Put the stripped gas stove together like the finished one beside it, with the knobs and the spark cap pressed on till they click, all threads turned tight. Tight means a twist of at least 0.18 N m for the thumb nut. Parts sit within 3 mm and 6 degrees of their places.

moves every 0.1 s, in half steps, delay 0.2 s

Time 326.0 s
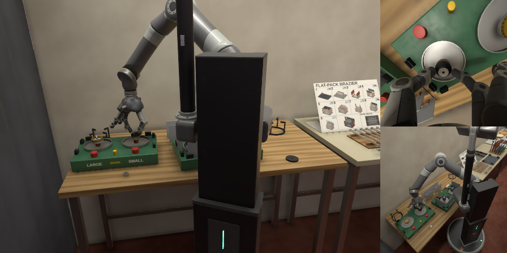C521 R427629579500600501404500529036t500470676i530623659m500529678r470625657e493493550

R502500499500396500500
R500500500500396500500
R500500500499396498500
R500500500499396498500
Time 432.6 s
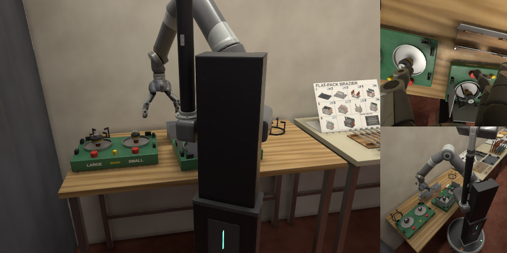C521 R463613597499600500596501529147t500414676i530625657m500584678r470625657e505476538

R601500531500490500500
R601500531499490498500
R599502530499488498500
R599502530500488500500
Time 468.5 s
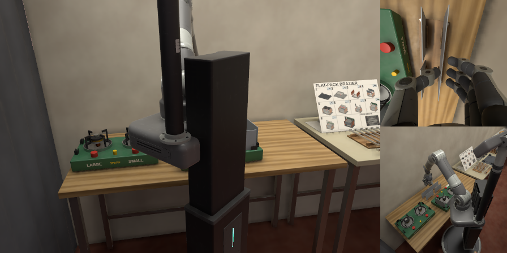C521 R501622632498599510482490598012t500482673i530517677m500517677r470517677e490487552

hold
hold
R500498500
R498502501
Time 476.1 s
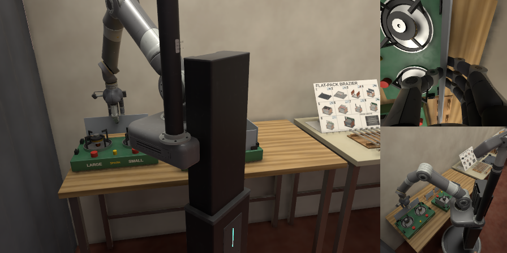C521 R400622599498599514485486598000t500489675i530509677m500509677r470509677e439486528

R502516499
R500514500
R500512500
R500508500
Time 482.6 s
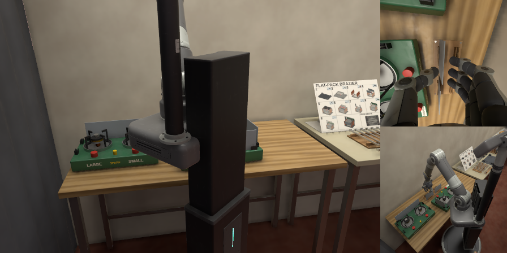C521 R486628613498599511486489598022t500476676i530521678m500521678r470521678e482481546

R499540498
R499536498
R500528500
R500518500
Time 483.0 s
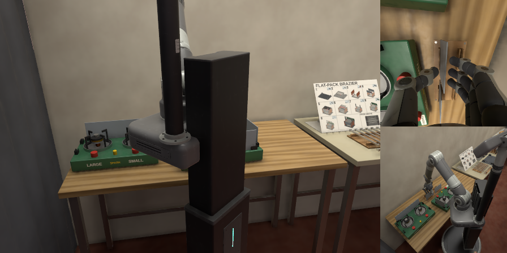C521 R486636613498599511486489598022t500476676i530521678m500521678r470521678e482485550

R500508500
hold
hold
Rt500504500i500496500m500497500r500496500
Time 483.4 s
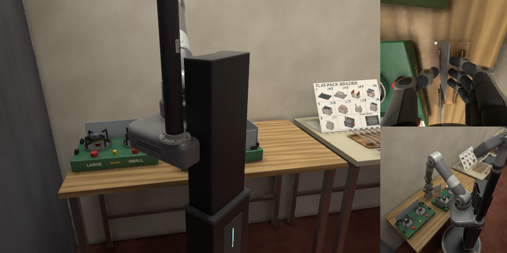C521 R486640613498599511486489598022t500476676i530521678m500521678r470521678e483488553

R499500498i500495500m500496500
Rt500504500i500495500m500496500r500495500
R498500501t500504500i500495500m500496500r500495500
Rt500504500i500495500m500496500r500495500
Rt500504500i500495500m500496500r500495500
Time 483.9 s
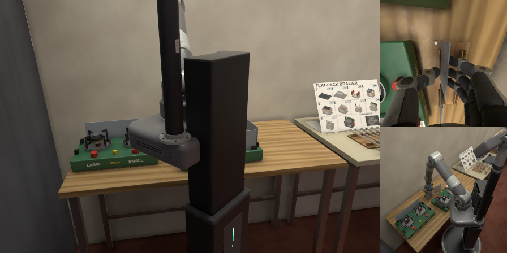C521 R485641613498599511486489598015t500480676i530517678m500518678r470517678e483488553

Rt500504500i500495500m500496500r500495500
Rt500504500i500495500m500496500r500495500
Rt500504500i500495500m500496500r500495500
Rt500504500i500496500m500496500r500496500
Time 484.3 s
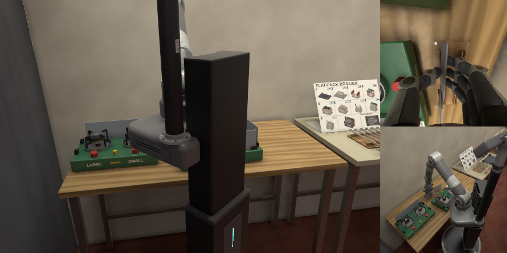C521 R485641613498599511486489598006t500484676i530511678m500513678r470511678e482488553

Rt500499500i500499500m500496500r500500499
Rt500506497i500496498m500498499r500496498
Rt500520490i500489495m500492496r500489495
Rt500532481i500482491m500486492r500483492
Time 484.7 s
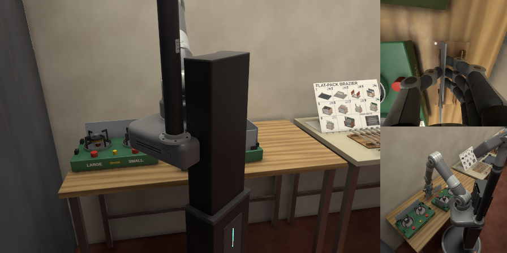C521 R485640613498599511486489598001t500485676i530509679m500509678r470509678e482488553

Rt500534479i500480490m500484492r500481491
Rt500533480m500484492
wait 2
R499498498
R499492498
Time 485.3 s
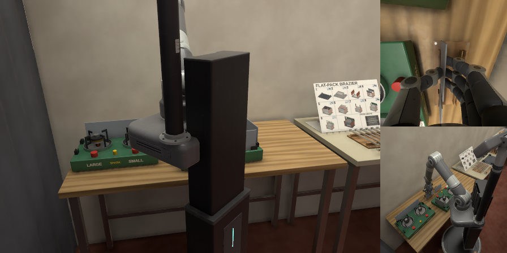C521 R485641613498599511486489598000t500488675i530508678m500508677r470508677e483488553

R500482500
R500470500
R499456498500498500500
R492430496500486500500
R481408494500474500500
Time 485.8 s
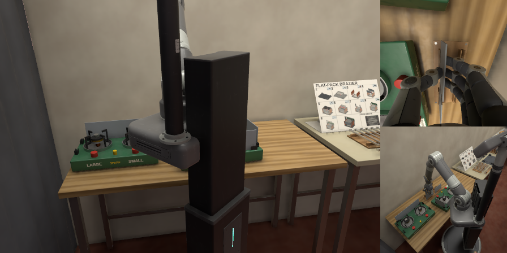C521 R485636613498599511486489598000t500488675i530508678m500508677r470508677e482484549

R462406488500470500500
R442414480500468500500
R428426474499468498500
R419438473497470499500
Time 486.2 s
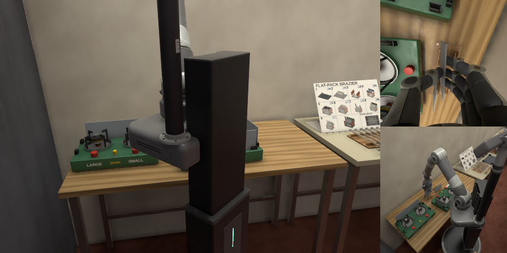C521 R479617611496599511468488594000t500488675i530508678m500508677r470508677e482473536

R412448471498470501500
R409456470500470500500
R406462467500470500500
R404466465498468501500
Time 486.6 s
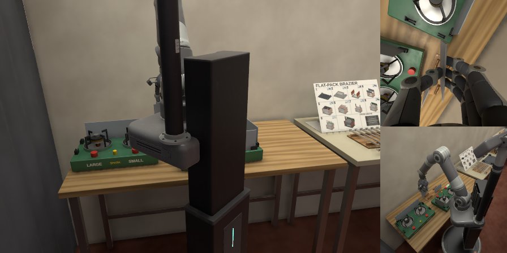C521 R463605606494599510449489585000t500488675i530508678m500508677r470508677e479469528

R402472466498468501500
R400476467500470500500
R400478467500470500500
R399482465498470501500
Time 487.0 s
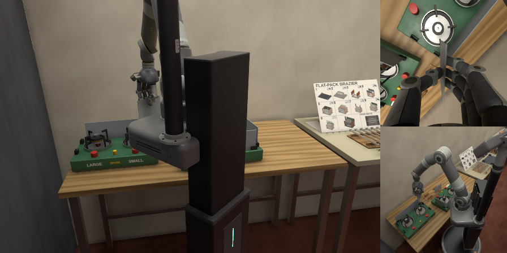C521 R442598598492599508430489571000t500488675i530508678m500508677r470508677e475466522

R402486466498470501500
R402488466501470502500
R399490465501470502500
R398492463498468501500
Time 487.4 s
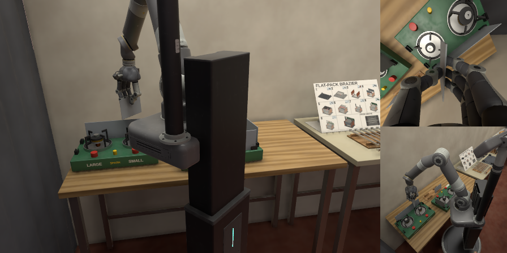C521 R420594591491599506416489553000t500488675i530508678m500508677r470508677e470466520

R399496465500468500500
R400500467501470502500
R401502464501470502500
R399504465501470502500e460528520
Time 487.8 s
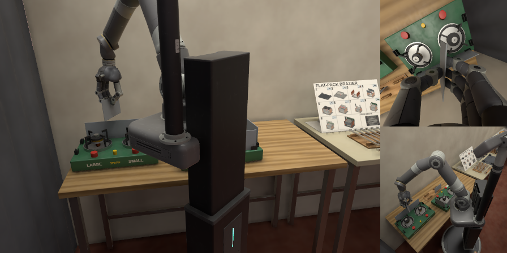C521 R395592582490599503405489528000t500488675i530508678m500508677r470508677e460470522

R400508467501470502500
R402514468498470501500
R406526467500470500500
R416544470501470502500
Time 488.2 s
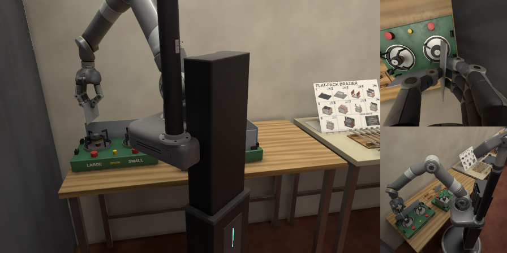C521 R375593575489599501401489508000t500488675i530508678m500508677r470508677e453475525

R449572481501478502500
R484592497501490502500
R503584501501496502500
R504562501
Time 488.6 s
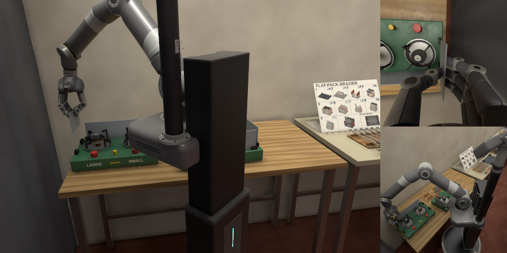C521 R358603569490599498401490488000t500488675i530508678m500508677r470508677e441486530

R504538501
R503524501
R501512502
hold
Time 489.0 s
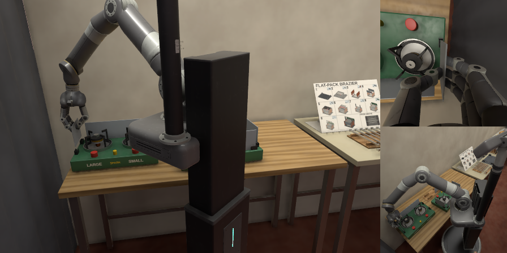C521 R358618569489599498402489486000t500488675i530508678m500508677r470508677e437492534

hold
hold
R503502501499500503500
R503506503499502504500
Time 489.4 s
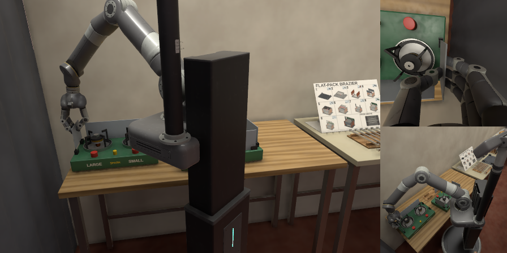C521 R358620569489599499402489486000t500488675i530508678m500508677r470508677e436493534

R503510503
R502512499
R499516498
R500516500
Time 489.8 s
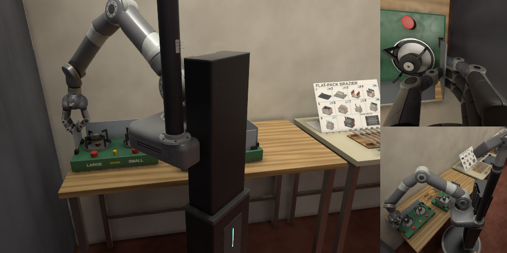C521 R358622570487599498402487487000t500488675i530508678m500508677r470508677e437493535

R500516500
R500516500
R500514500
R500510500
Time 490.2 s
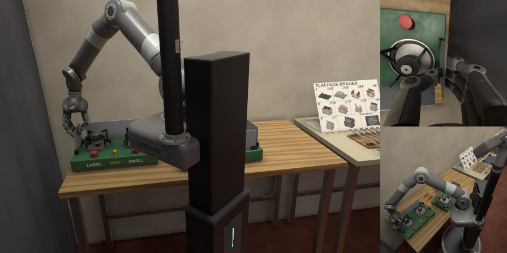C521 R358625570487599498402487487000t500488675i530508678m500508677r470508677e436495536

Rt500531481i500479489m500485493r500481490
hold
R501500502
hold
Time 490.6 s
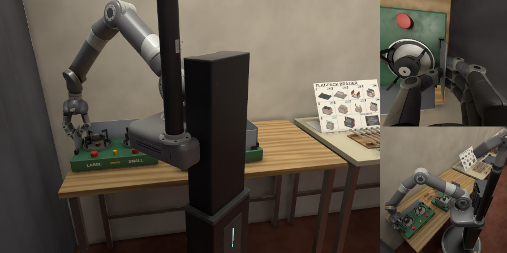C521 R358627570487599498402487487000t500488675i530507678m500508677r470508677e435496537

hold
R501500502500496500500t500530483i500481491m500486494r500482492
R501500502500492500500t500525486i500484492m500489495r500485493
Rt500520490i500486494m500492497r500488495
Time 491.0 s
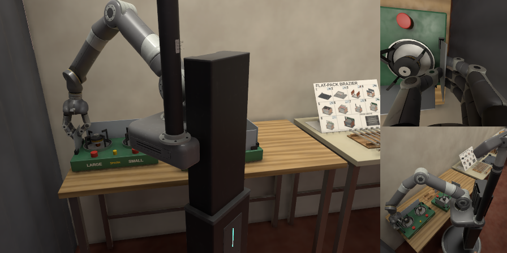C521 R358627570487599498402487486000t500488675i530507678m500508677r470508677e435496537

Rt500515493i500489495m500495498r500491496
R500500500t500509496i500491496m500498499r500494498
Rt500506498i500493497m500499500r500496499
Rt500504499i500495498m500499500r500497499
Rt500502499i500498499m500499500r500499499
Rt500500499i500501500m500500499r500500499
R501502502t500499500i500502500m500502500r500502500
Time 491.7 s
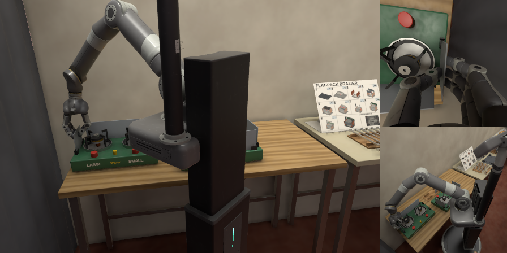C521 R358627570487599498402487484000t500486675i530510678m500509678r470509678e436496537

Rt500499500r500502500
Rt500499500
Rm500501500
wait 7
Rt500492500i500510500m500508500r500510500
Rt500491500m500509500
Rt500493501i500509500
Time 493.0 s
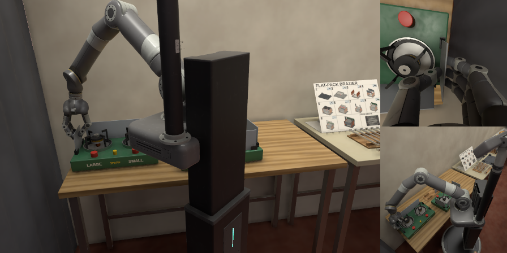C521 R358627570487599498402487483004t500485675i530511678m500512677r470511678e436496537

Rm500505501
Rr500502501
Rt500499500
Rr500501500
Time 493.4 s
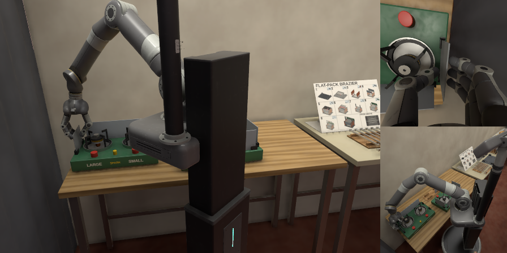C521 R358627570487599498402487483020t500477676i530521678m500520678r470520678e436496537

hold
hold
hold
hold
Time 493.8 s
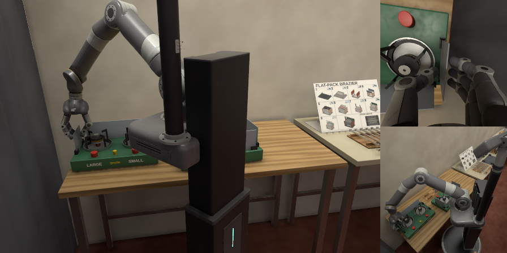C521 R358627570487599498402487483022t500476676i530521678m500521678r470521678e436496537

hold
hold
R500488500
R502474499
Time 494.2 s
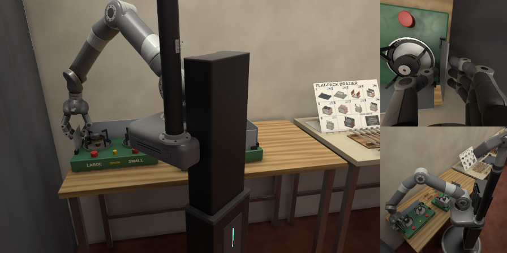C521 R358627570487599498402487483022t500476676i530521678m500521678r470521678e436496537

R502454499500502500500
R509444501500506500500
R541448514500514500500
R577460522500522500500
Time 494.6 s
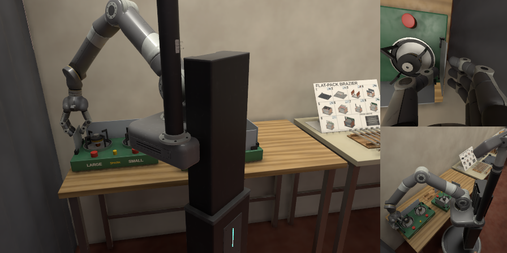C521 R358620570487599498402487485022t500476676i530521678m500521678r470521678e439491535

R596470528498526501500
R599478530497526499500
R597486530499524498500
R597490530499524498500
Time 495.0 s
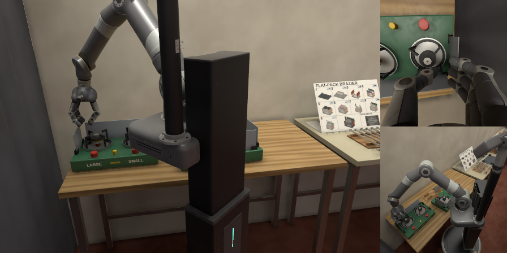C521 R372612574486599500401486499022t500476676i530521678m500521678r470521678e448483532

R599492530499526498500
R599492530499526498500
R599494530499526498500
R598496528499524498500
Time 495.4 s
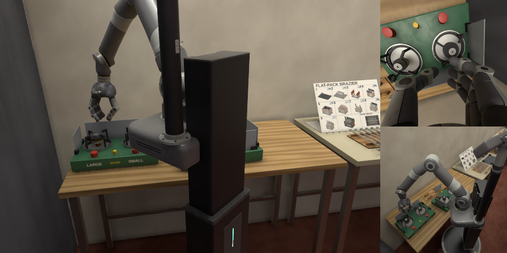C521 R394610580487599502403487518022t500476676i530521678m500521678r470521678e459476530

R599496530500524500500
R599496530500526500500
R599498530499526498500
R599500530499526498500
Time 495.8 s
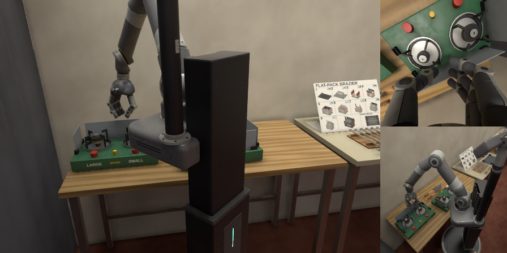C521 R419608588488599505409487539022t500476676i530521678m500521678r470521678e471470527

R597500530499524498500
R599500530499524498500
R599500530500526500500
R599500530500526500500
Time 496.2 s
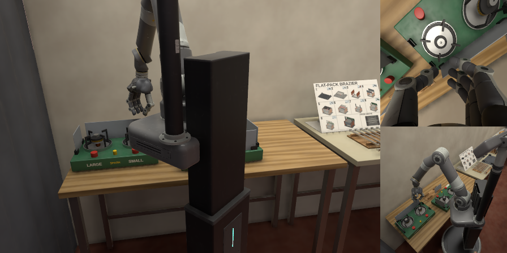C521 R438608593489599507417487554022t500476676i530521678m500521678r470521678e476469527

R599502530499526498500
R599504530499526498500
R599506530499524498500
R599506530499526498500
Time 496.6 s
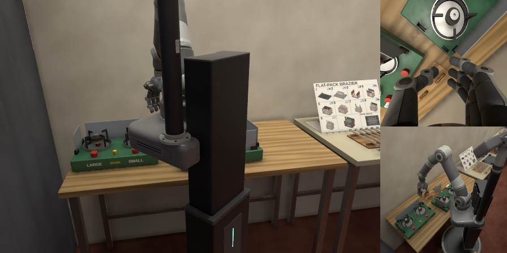C521 R460609600491599508429487569022t500476676i530521678m500521678r470521678e483468528

R597506530500526500500
R599506530502526499500
R599508530501524497500
R599510530499524498500
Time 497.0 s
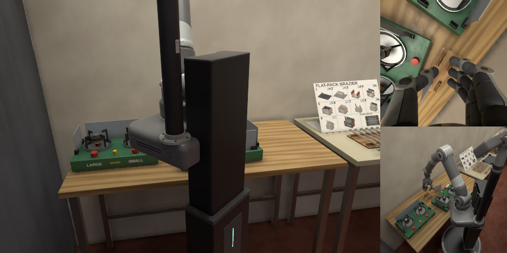C521 R482610606493599509444488582022t500476676i530521678m500521678r470521678e490470531

R597514530500526500500
R597516530500526500500
R596520528500526500500
R591526526501526497500
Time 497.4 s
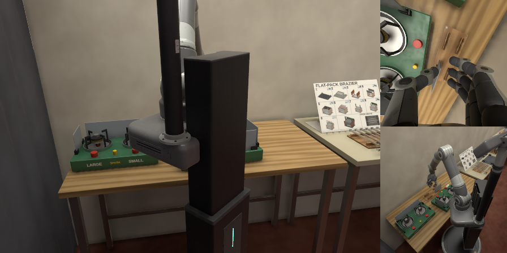C521 R507613613495599511463488592022t500476676i530521678m500521678r470521678e498475538

R573536522501524497500
R549544515500522500500
R522542507500514500500
R504534501
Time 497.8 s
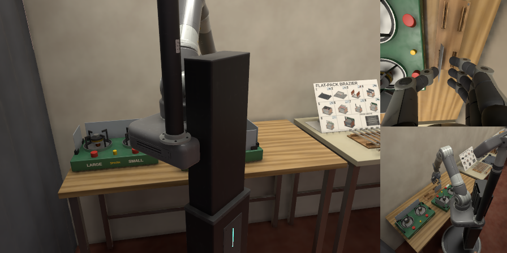C521 R524618618497599511479489597022t500476676i530521678m500521678r470521678e503480544

R498518501
R499506498502500499500
R500498500
hold
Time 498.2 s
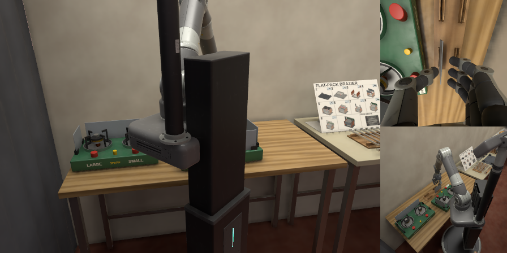C521 R527626619498599511485489598022t500476676i530521678m500521678r470521678e505485549

hold
hold
R500516500
R502532499
